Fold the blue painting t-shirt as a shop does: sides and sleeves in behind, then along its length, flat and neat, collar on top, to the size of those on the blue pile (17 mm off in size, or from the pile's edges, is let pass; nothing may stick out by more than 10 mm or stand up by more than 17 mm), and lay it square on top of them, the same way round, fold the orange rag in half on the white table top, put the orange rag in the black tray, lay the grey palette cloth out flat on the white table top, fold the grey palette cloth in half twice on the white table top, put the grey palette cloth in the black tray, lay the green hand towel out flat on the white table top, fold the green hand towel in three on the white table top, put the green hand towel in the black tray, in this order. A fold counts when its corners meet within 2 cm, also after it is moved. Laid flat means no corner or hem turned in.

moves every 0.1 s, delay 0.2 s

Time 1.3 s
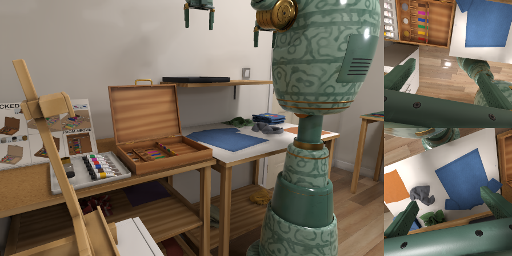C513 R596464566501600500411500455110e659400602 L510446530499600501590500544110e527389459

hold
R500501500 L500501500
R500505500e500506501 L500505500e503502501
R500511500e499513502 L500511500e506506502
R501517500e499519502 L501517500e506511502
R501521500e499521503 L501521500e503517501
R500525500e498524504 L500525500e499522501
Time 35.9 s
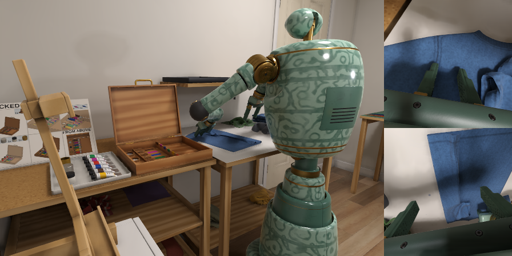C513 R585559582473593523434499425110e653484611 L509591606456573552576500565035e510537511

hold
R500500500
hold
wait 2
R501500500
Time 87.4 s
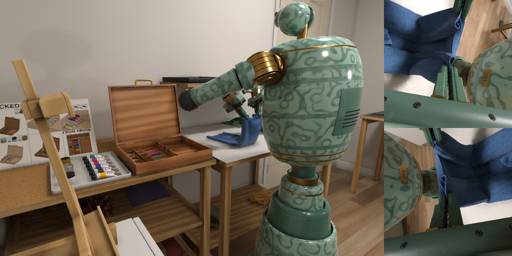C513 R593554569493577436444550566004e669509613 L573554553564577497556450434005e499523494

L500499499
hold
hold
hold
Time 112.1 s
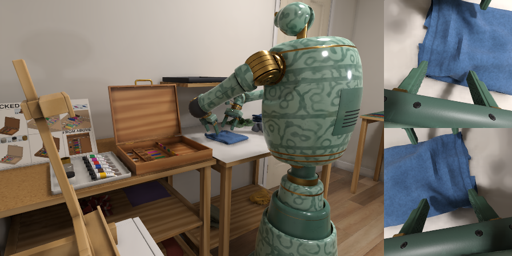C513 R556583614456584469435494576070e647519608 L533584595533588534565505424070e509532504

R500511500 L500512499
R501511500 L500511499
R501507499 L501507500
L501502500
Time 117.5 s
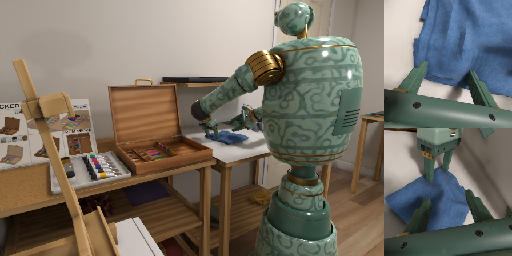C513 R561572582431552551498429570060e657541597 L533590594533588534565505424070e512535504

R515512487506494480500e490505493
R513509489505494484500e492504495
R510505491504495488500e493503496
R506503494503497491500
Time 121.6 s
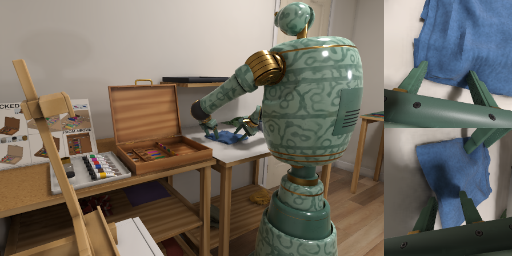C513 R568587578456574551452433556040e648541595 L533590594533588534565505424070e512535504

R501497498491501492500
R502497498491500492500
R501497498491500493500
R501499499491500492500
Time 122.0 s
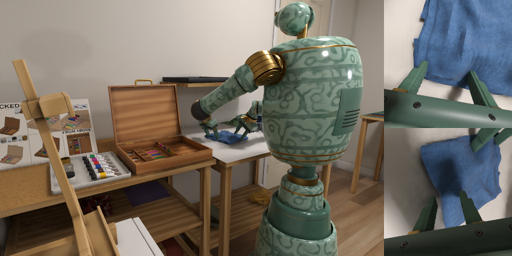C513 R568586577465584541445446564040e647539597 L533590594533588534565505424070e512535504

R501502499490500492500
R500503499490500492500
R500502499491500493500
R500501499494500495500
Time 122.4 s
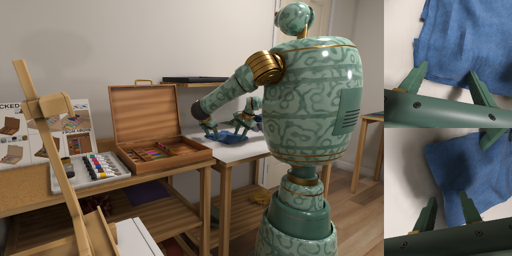C513 R569586577475593529440462570040e645536598 L533590594533588534565505424070e512535504

hold
hold
hold
R500504501499500499500
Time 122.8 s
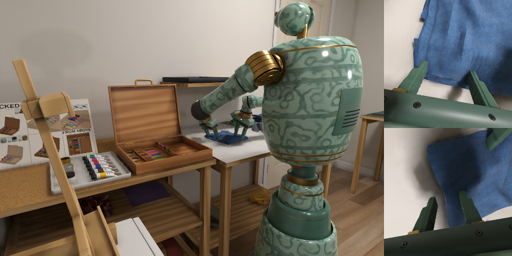C513 R569586577481596522438471573040e643534599 L533590594533588534565505424070e512535504

R499508502498500498500
R498509503498500498500
R498508503498500498500
R499507501498500499500
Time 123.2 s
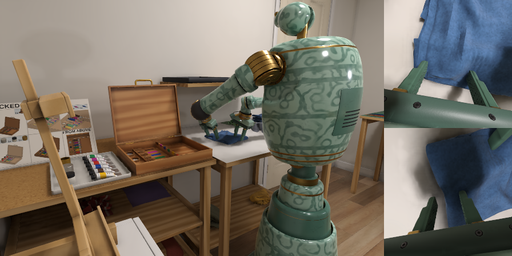C513 R568589577483596520437474573040e643535598 L533590594533588534565505424070e512535504

R500506501
R500506501
R500505501
R500503500
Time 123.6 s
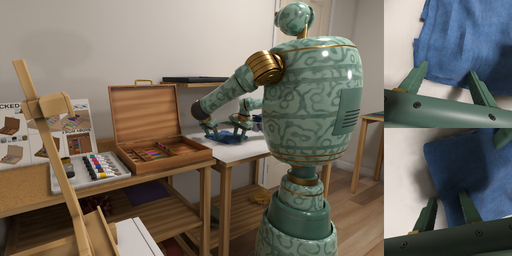C513 R568592578484597518437476574040e643535598 L533590594533588534565505424070e512535504

hold
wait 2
R499501501500500500497
R498502502
R498501502500500500497
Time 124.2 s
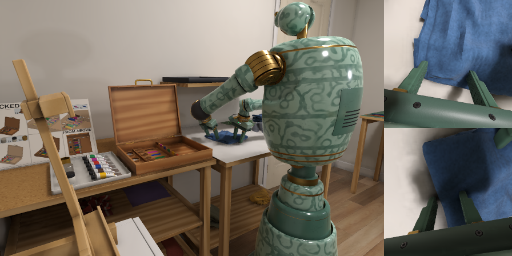C513 R568593578484597518437476574040e643536597 L533590594533588534565505424070e512535504

R497502503
R497501503501500500497
R497502503
R497502502500500501497
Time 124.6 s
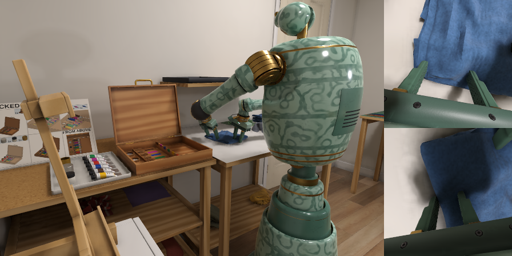C513 R567593579485597518437477574035e642536597 L533590594533588534565505424070e512535504

R497502502
R497502503500501500497
R497502503501501500500
R498502502501500501497
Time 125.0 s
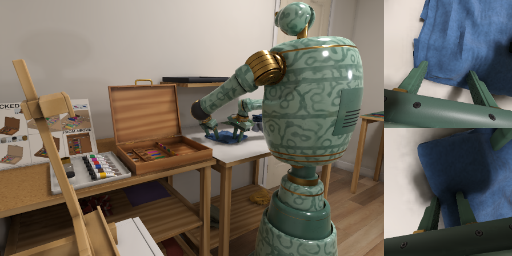C513 R566593580484597518437476574029e642536597 L533590594533588534565505424070e512535504

hold
R500501501500500500497
hold
R499501500500500500497
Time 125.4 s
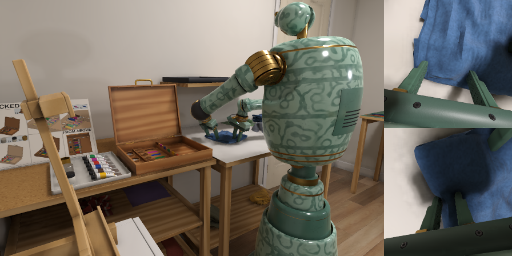C513 R566593580484597518437476574024e642536597 L533590594533588534565505424070e512535504

R500501500
R500501500500500500497
hold
R501501499500500500497
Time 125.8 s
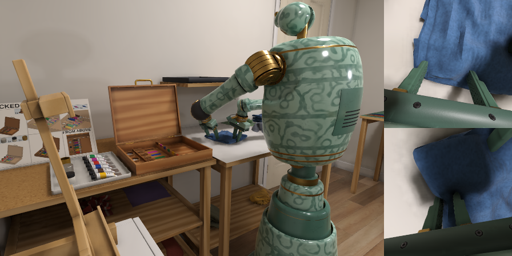C513 R565593581484597518437476574019e641535597 L533590594533588534565505424070e512535504

R501501499500500500492
R501501499500500500493
R501501499499500500495
R501502499499500499495
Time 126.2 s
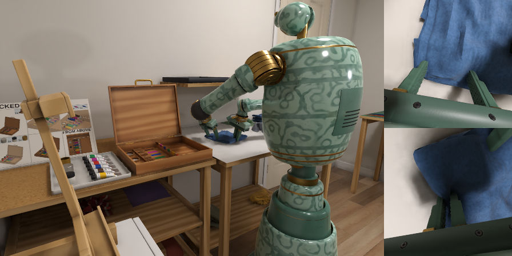C513 R565593581484597519437475574010e641535597 L533590594533588534565505424070e512535504

hold
hold
hold
hold
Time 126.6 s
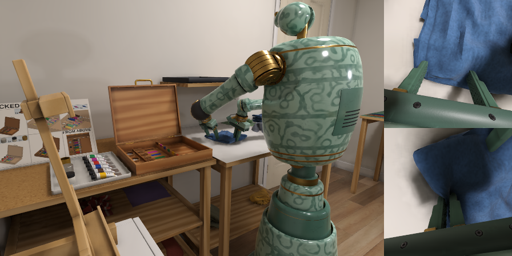C513 R565593581484597519437475574007e641535597 L533590594533588534565505424070e512535504

hold
R501501498503500503500 L500494499501500501500
R502500498506500506500 L500487498
R502499498508500507500 L500483497501500501500
R501498498508500507500 L500483497501500501500
R501497499509500507500 L500484497502500501500
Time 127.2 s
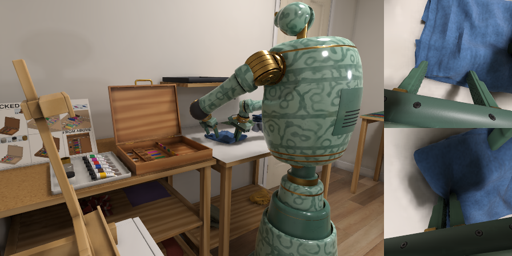C513 R565593581479595524439468572007e643536597 L533587594532588535565506424070e510535503

R502497499509500507500 L500484496502500501500
R502497497509500507500e508509495 L497484487502497502500
R503498496509500507500 L495485477503493504500
R503498496509500508500 L494486471504491504500
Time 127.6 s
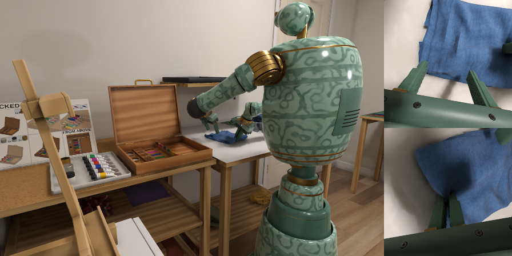C513 R566592580469588536443453567007e645538596 L532580592530588537565509425070e507532501

R503497496509500508500 L494487471504492504500
R504498496509500507500 L494487473504492504500
R504498496510500507500 L493487472504491504500
R503498495509500508500 L493486472503491504500
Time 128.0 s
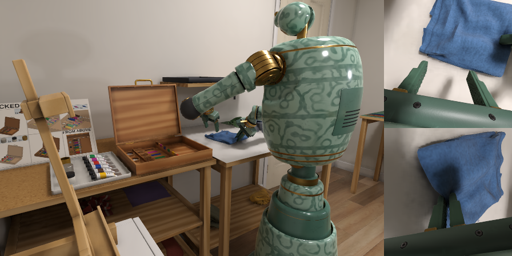C513 R567591579460579547449438560007e649542594 L529574580519587545573518434070e501531488

R503498495508500508500 L494487473503492504500
R503498498506500505500 L497492484502495502500
L499497495
hold
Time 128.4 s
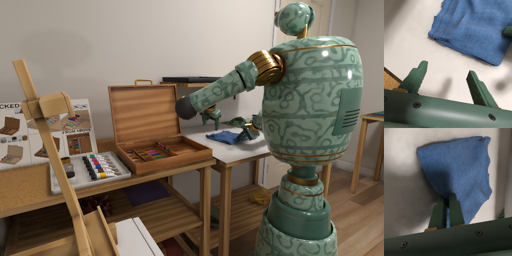C513 R568590577452568556456426552007e651545592 L527569569508585552579526445070e496528475

hold
hold
hold
hold
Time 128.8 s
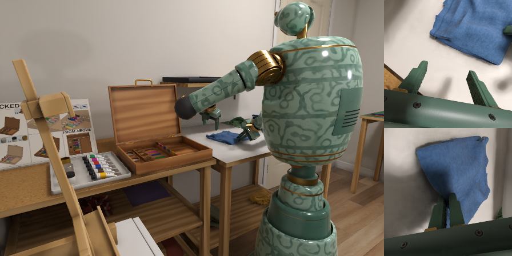C513 R569590577452567557457426551007e651545592 L527568569508585552580525445070e496528473

B497501499
B488502496
B476504492
L502498497 B464507489
B454509486
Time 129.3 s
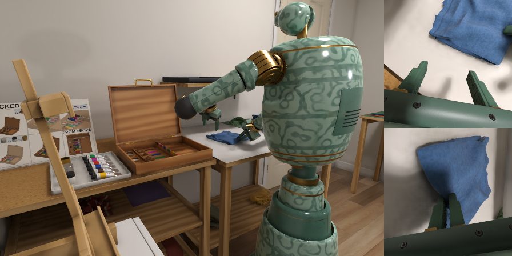C513 R569591576452567557457426551007e652545590 L528569568509585551580525445070e497528472

B445511483
B440512481
B438512480
B437512480
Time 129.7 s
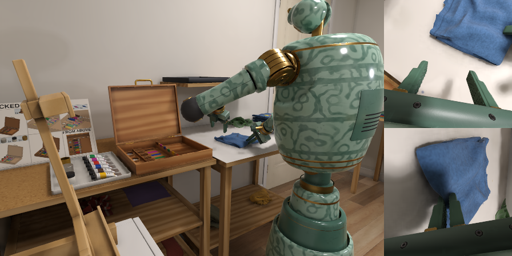C513 R581590560454567559459426553007e664545571 L539569554511585551577525442070e504528460

B440512481
B445511482
B454509485
B464507489
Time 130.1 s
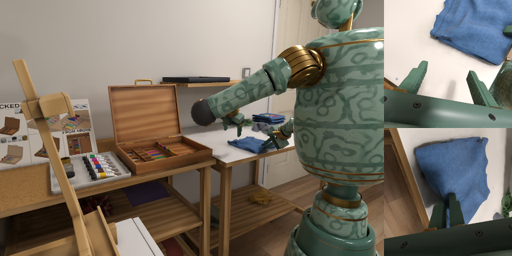C513 R596590538458567561462426555007e680545544 L554568534513585550574526437070e513528442

B476505493
B489502496
hold
hold
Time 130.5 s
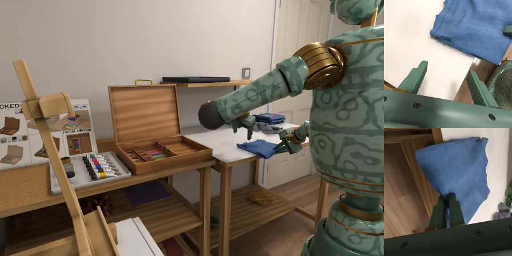C513 R605590523460567563464425556007e688545527 L562568521515585550571526435070e518528431

R500500500
hold
hold
hold
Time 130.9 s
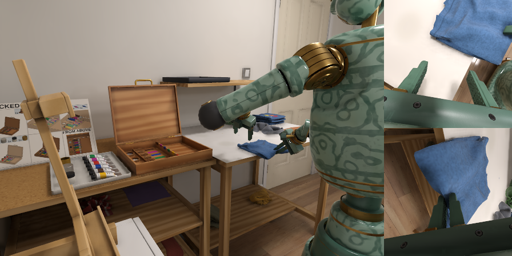C513 R605590523460567563464426557007e689546526 L562568521515585550571525435070e518528431

hold
hold
R500500499505500503500
R500501500509500506500
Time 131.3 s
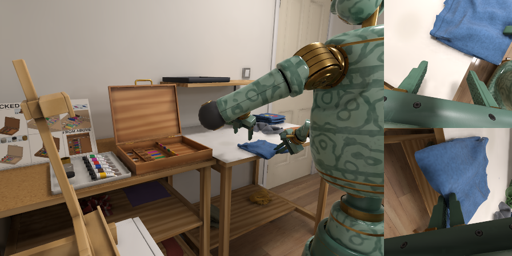C513 R605590523460567563464426557007e689546526 L562568521515585550571525435070e518528431

R500501500511500507500
R500501500511500507500
R501501499511500507500
R501501499511500507500
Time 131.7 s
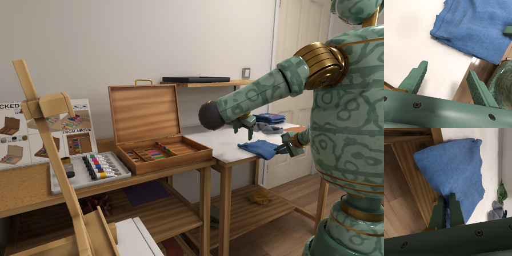C513 R605591523456557569470418548007e689547524 L562568521515585550571525435070e518528431

R500501500511500507500
R500501499511500506500
R500500499511500506500
R501500500511500507500
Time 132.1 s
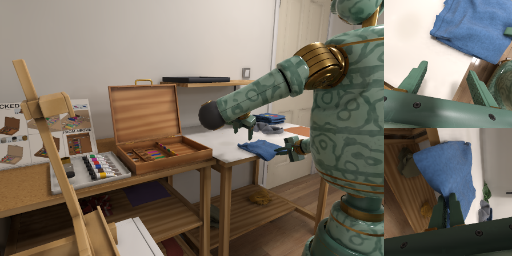C513 R605591523451541577479409535007e689550521 L562568521515585550571525435070e518528431

R501501499510500507500
R500501499510500506500
R500501499510500506500
R501501499510500506500
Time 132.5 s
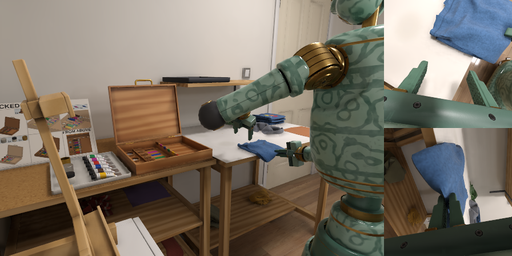C513 R605592523448523582488403520007e688553518 L562568521515585550571525435070e518528431

R501500499510500506500
R501500499510500506500
hold
R500500499
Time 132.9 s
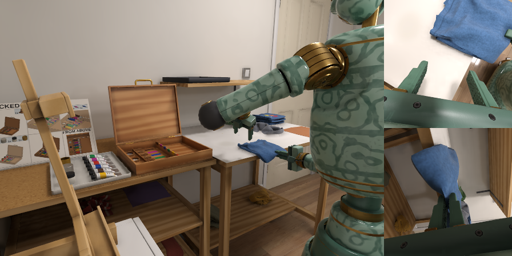C513 R605592523447506585497400505007e686555514 L562568521515585550571525435070e518528431

hold
hold
hold
R501499500500500500540
R501499500500500500540
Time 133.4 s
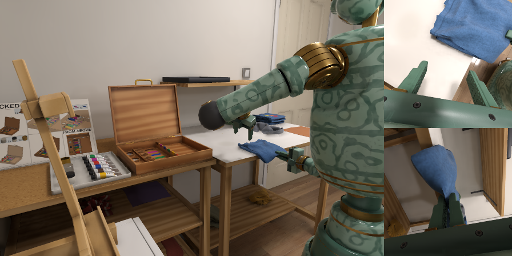C513 R605593523447500585500400500007e686556513 L562568521515585550571525435070e518528431

R500500500501500500540
R500500500501500500529
hold
hold
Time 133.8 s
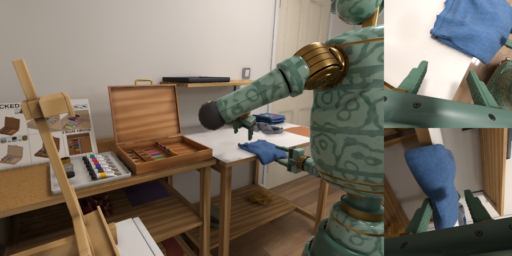C513 R605593523447500585500400500071e686556513 L562568521515585550571525435070e518528431

hold
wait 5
R501502499503500502534
R502503497506500504500
R502504496508500505500
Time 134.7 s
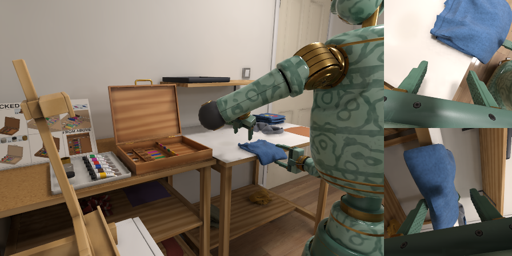C513 R605593523447499585500400499076e686556513 L562568521515585550571525435070e518528431

R502504497508500505500
R501503498507499505500
R500501501506499504500
R499501502506500503500
